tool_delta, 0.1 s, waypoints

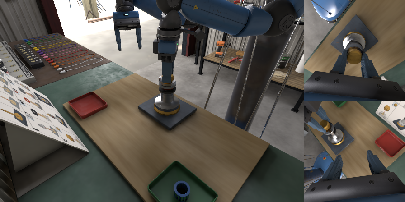R -90 225 655, 11 82 -56, -98 0 -18, 66. L 46 278 514, 0 100 0, -22 0 -97, 39. Base. Camera 441, -2 60 80, 100 3 0

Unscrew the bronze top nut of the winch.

R499500501501500499500 L499500501500500389488 B500500500
